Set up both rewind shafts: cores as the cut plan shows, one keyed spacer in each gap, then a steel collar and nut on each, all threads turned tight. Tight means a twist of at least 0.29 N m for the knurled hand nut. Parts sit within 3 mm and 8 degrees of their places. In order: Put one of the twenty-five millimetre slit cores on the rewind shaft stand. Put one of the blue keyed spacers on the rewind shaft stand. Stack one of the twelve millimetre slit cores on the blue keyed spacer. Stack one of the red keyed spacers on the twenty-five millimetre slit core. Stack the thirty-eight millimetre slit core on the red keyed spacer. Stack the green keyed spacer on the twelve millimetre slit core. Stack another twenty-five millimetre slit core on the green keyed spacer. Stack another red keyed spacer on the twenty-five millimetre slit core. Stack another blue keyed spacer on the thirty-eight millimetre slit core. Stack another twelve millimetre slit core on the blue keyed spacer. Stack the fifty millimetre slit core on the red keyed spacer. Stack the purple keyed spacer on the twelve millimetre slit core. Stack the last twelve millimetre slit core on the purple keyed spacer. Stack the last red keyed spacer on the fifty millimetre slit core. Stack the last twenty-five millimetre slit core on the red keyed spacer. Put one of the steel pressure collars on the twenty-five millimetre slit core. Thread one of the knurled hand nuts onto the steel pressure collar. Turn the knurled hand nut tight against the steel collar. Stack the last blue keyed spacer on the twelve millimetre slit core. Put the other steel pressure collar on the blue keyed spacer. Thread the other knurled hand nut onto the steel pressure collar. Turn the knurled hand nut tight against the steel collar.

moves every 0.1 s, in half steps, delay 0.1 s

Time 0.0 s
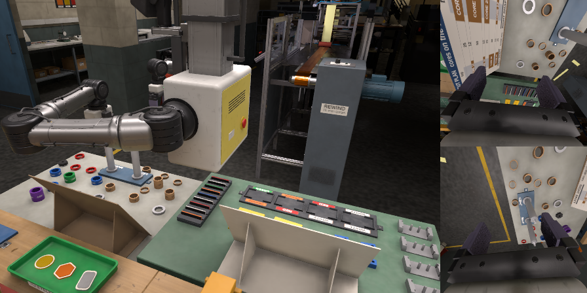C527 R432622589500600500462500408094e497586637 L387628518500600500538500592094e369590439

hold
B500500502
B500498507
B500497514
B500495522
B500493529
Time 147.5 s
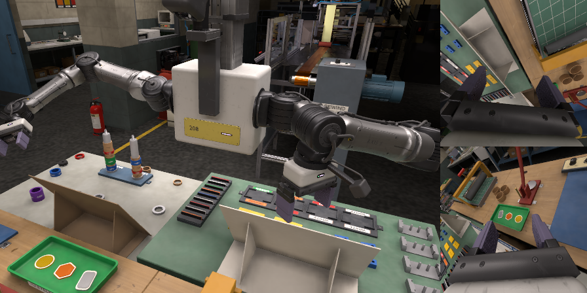C527 R324623476521540411406532492064e367571569 L545604374500600500412500452094e617581405

R424524553520578475500e514442498
R426526565522580476500e513442492
R431524574523580479500e510438483
R437524583524580480500e509436474
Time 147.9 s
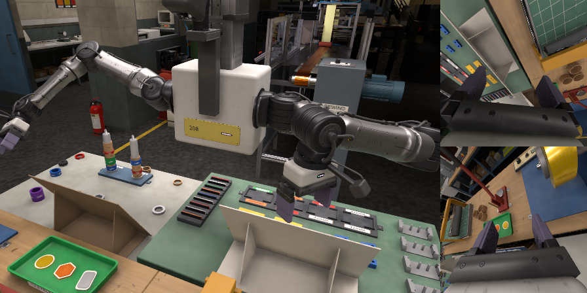C527 R308628486481552417423545545064e369560569 L545604374500600500412500452094e617581405

R447522590527580483500
R457520593528578486500
R469516594527576490500
R479510594528572493500e501450454
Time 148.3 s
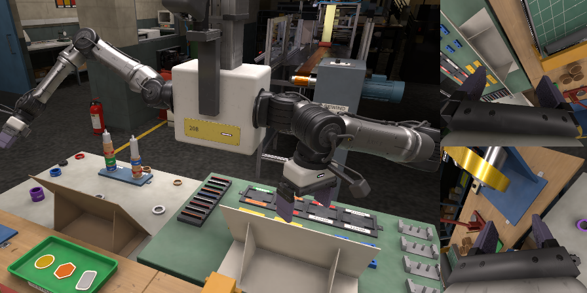C527 R297633504450569448467540585064e371547563 L545604374500600500412500452094e617581405

R488504591528568496500
R496500586527564497500
R505498578526558499500
R512494568524552500500
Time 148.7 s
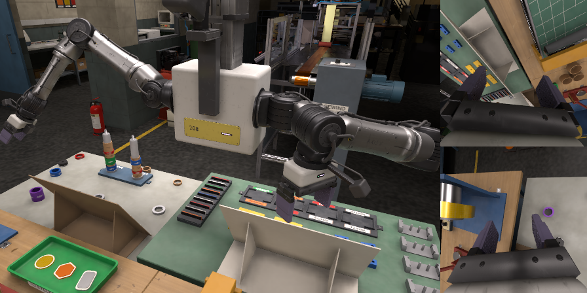C527 R294634523437577491514523596064e371538554 L545604374500600500412500452094e617581405

R516490559524544500500e496474448
R518490550523538502500e498478449
R517490542520532503500e497484456
R516492532516526502500e496490468
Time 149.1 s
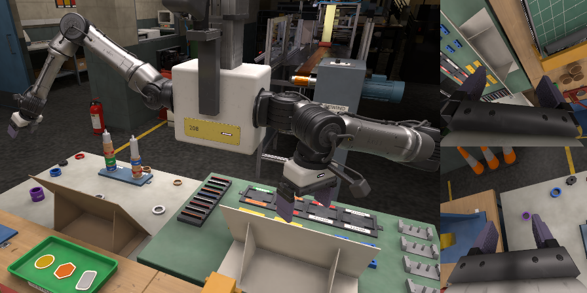C527 R297632535439575524544507589064e371533544 L545604374500600500412500452094e617581405

R512490524512520504500e498492476
R509494514508514503500
R504498508504506501500
hold
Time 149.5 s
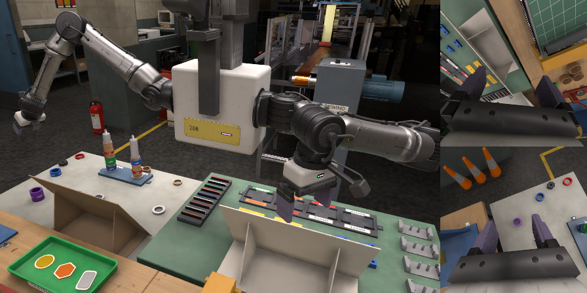C527 R299631541442571540557501582064e370531538 L545604374500600500412500452094e617581405

R500500500
hold
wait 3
R500500503
hold
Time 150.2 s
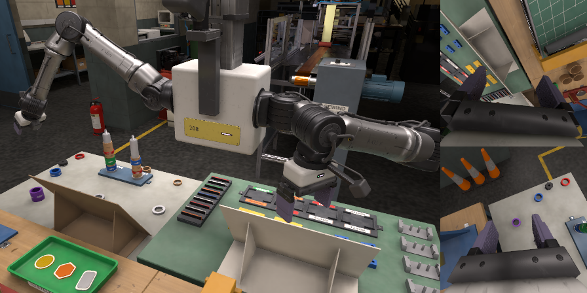C527 R299631541442571541558500582064e370531538 L545604374500600500412500452094e617581405

hold
hold
R492526501505494506504
R484554501511488515500
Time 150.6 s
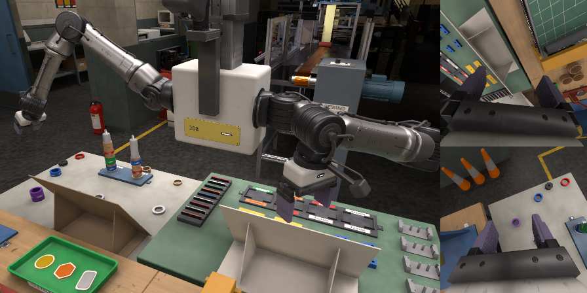C527 R299631541442570541558500582064e371531538 L545604374500600500412500452094e617581405

R483588500513486519500
R481602499511488518500
R483614500510488517500
R486616499508488516500
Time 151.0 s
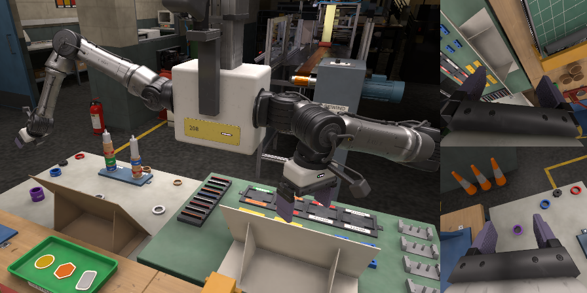C527 R295649541431559541550499586068e362547542 L545604374500600500412500452094e617581405

R488618499507490515500
R487616501507490515500
R487614501506492512500
R487616501505492511500
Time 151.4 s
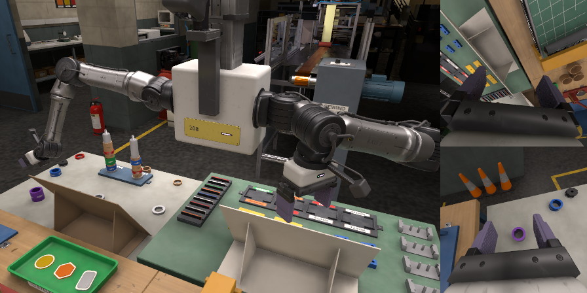C527 R293672541422550538544500590068e357573548 L545604374500600500412500452094e617581405

R487614501503494510500
R488608503502496507500
R486590505502496504500
R486566505
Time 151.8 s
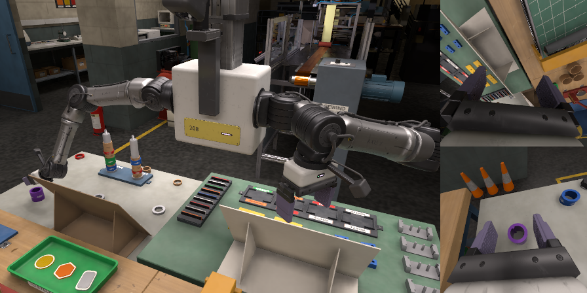C527 R290695542419545537541500591068e359601554 L545604374500600500412500452094e617581405

R490536503
hold
R500502500
hold
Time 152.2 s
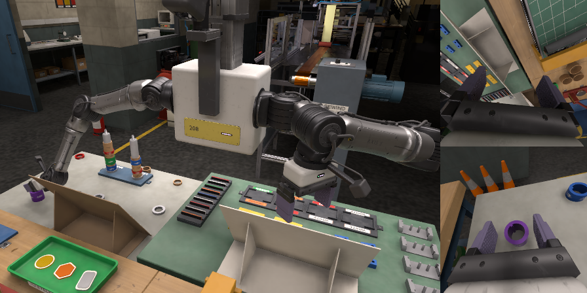C527 R288701542418544536540500592068e362613553 L545604374500600500412500452094e617581405

hold
hold
R496514502
R492530504
R492540504
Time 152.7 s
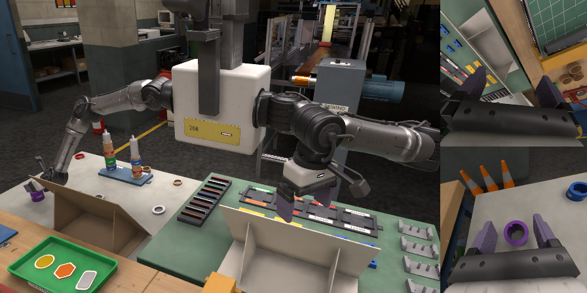C527 R288703543418544536540500592068e362613553 L545604374500600500412500452094e617581405

R493536502
R493530502
R493522502502498501474
hold
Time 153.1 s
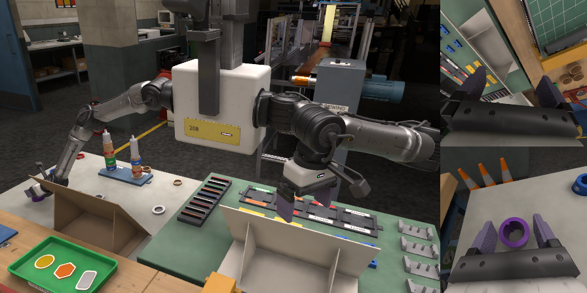C527 R286710543418544536540500592068e365622551 L545604374500600500412500452094e617581405

R500504500500500500500
hold
hold
hold
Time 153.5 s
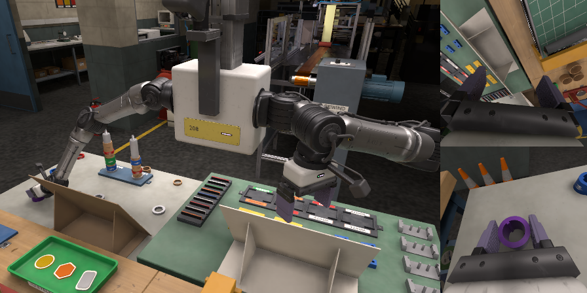C527 R286711543418544536540500592054e366624551 L545604374500600500412500452094e617581405

R500494500
R500468500
R500436503500502500500
R516412512500514500500
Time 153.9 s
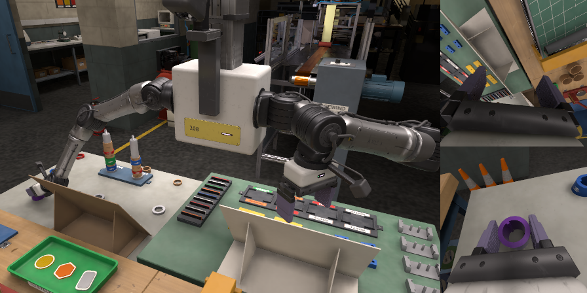C527 R287707543418544536540500592054e365622552 L545603374500600500412500452094e617581405

R539404521500528500500
R563410529500542500500
R576416535500552500500
R584420541500558500500
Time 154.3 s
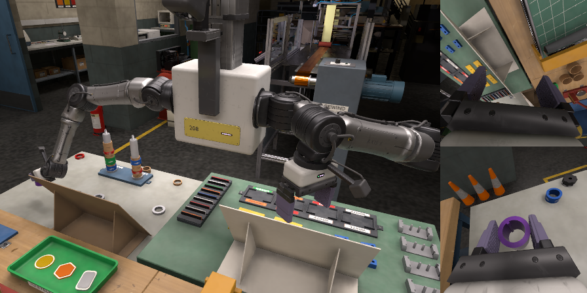C527 R296689548427544552558500581054e359601554 L545604374500600500412500452094e617581405

R588422542500560500500
R591426542503562500500
R592428540503562500500
R595430539501562498500
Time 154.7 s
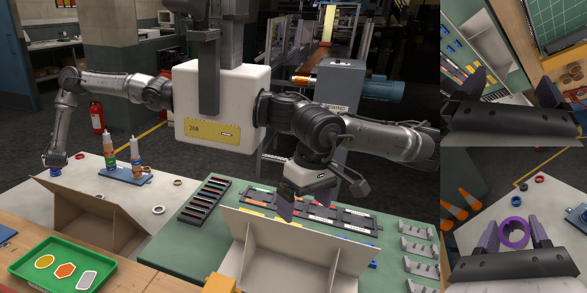C527 R313674556454544577586500552054e356582550 L545604374500600500412500452094e617581405

R599432540500562500500
R602436540500562500500
R605440539500562500500
R606444538501562498500
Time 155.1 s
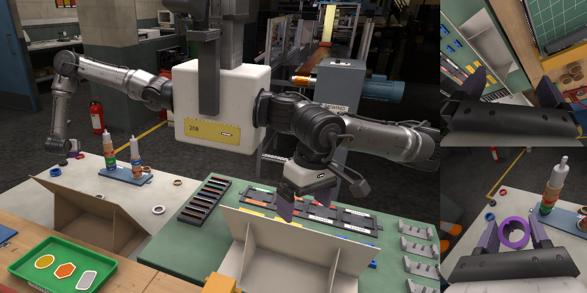C527 R333660564489544589599500512054e357566547 L545604374500600500412500452094e617581405

R606446538501562498500
R609450537500560500500
R609456537500558500500
R612460537500558500500
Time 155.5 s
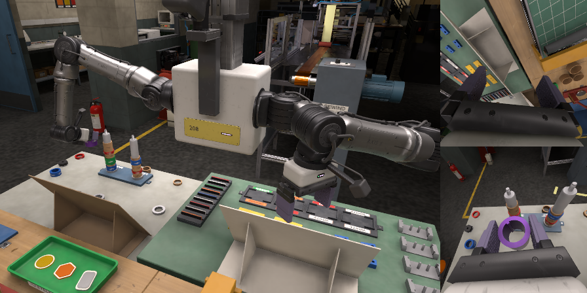C527 R355650572526544586596500471054e361553546 L545604374500600500412500452094e617581405

R612462537500556500500
R612466537500554500500
R612474537501550498500
R609484537501542498500
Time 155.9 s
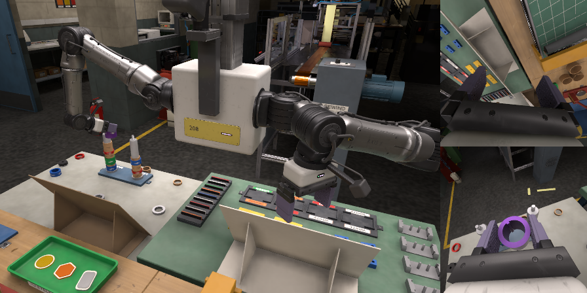C527 R377643580556544570578500438054e366543548 L545604374500600500412500452094e617581405

R603496535500534500500
R583508528500526500500
R559516518500518500500
R530514510500510500500
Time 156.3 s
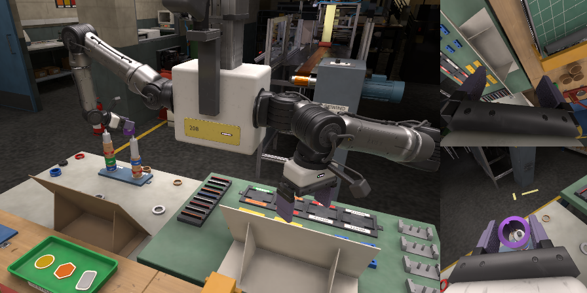C527 R396643586570544557563500422054e368541550 L545604374500600500412500452094e617581405

R510506503
hold
hold
R499512502
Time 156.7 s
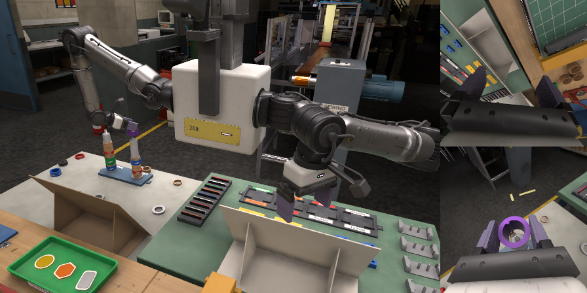C527 R398644587571544555561500421054e368543551 L545604374500600500412500452094e617581405

R496526502
R496534502
R497532500
R500524500
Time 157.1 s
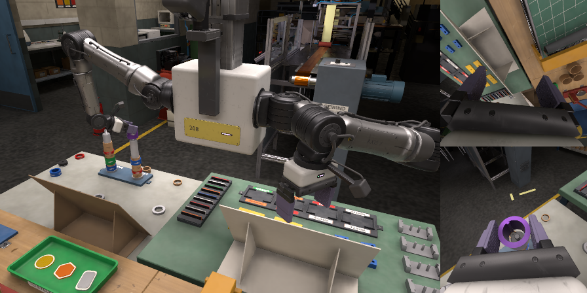C527 R398649587571544555561500420054e366547552 L545604374500600500412500452094e617581405

R500518500
R500516500
R500518500
R500526500
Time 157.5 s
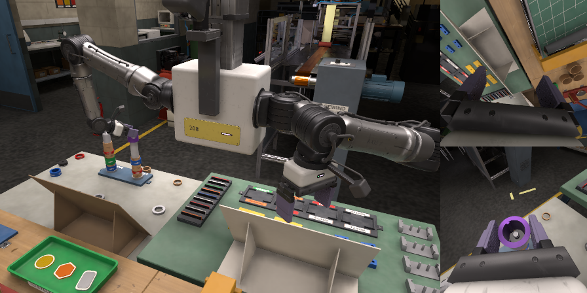C527 R398654587571544555561500421054e364552553 L545604374500600500412500452094e617581405

R500536500
R500546500
R500552500
R500556500
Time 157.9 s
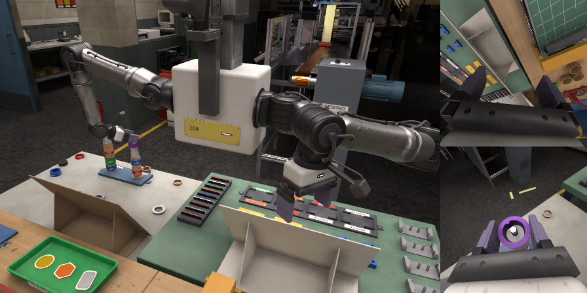C527 R398662587571544555561500420054e362559554 L545604374500600500412500452094e617581405

R500554500
R500550500
R500544500
R500530500
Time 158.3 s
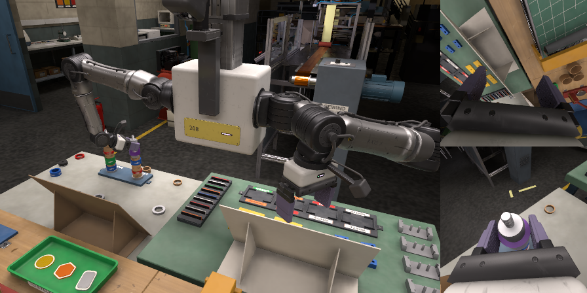C527 R398672587571544555561500420054e360570555 L545604374500600500412500452094e617581405

R500518500500500500518
hold
hold
R500502500
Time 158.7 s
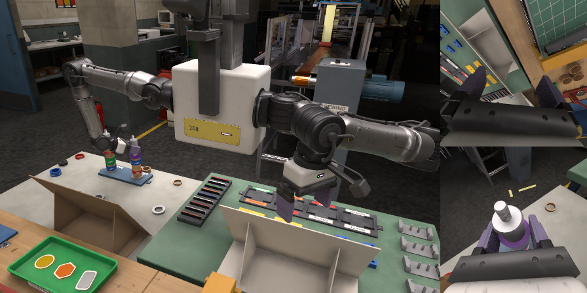C527 R398676587572544554561500420054e359574556 L545604374500600500412500452094e617581405

hold
hold
hold
hold
R479484485
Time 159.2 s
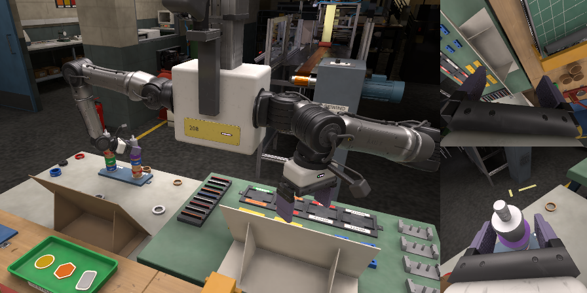C527 R398676587571544555561500420072e359574556 L545604374500600500412500452094e617581405

R458470467
R438460445
R442460433
R468472415500502500500
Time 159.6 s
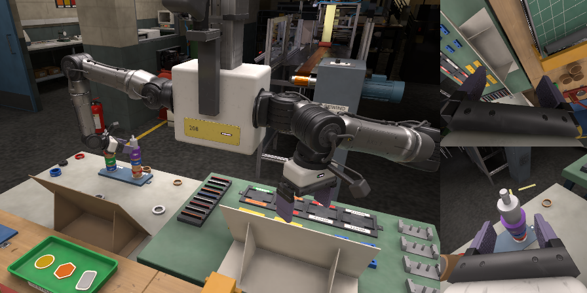C527 R389670579571544555561500421072e360569555 L545604374500600500412500452094e617581405

R499488400500504500488
R530506398500506500500
R551518406500508497500
R573528424500508497500
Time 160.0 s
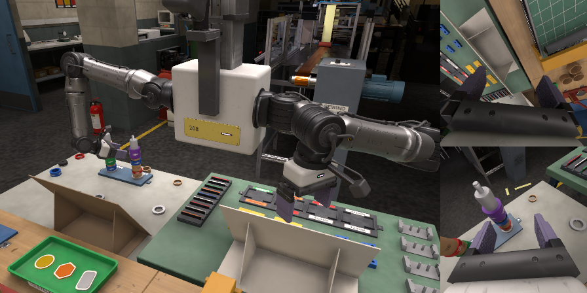C527 R390668560573544553559500419072e360567555 L545604374500600500412500452094e617581405

R586534444500508500500
R596540466500508500500
R600542481500510500500
R604542494498510499500
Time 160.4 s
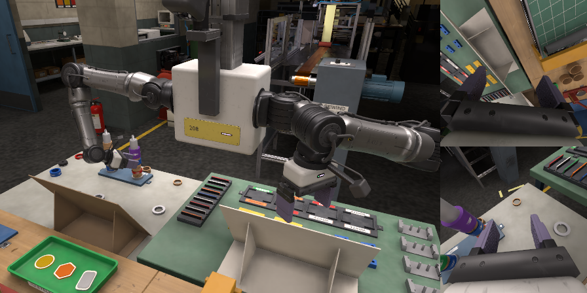C527 R408676550576543549554500416060e358578555 L545604374500600500412500452094e617581405

R601542504499508502500
R598546515499508502500
R594548527500508500500
R584548544500508500500
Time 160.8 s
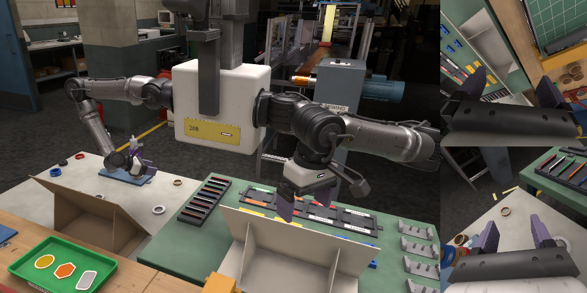C527 R429685551578544544549500413060e358592555 L545604374500600500412500452094e617581405

R571548562500508500500
R554548579
R541548587500504500500
R533554584499504502500
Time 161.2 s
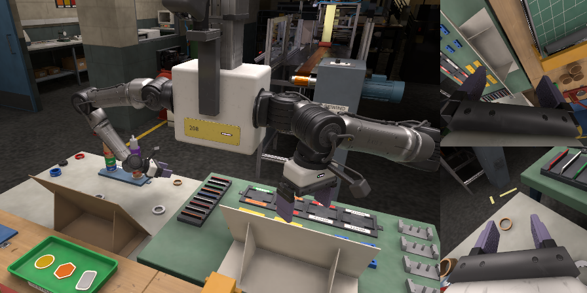C527 R442695565580543541545500411060e361605557 L545604374500600500412500452094e617581405

R530560571
R526560549e524558508
R520552527500500500500e520550503
R509530509e513530499
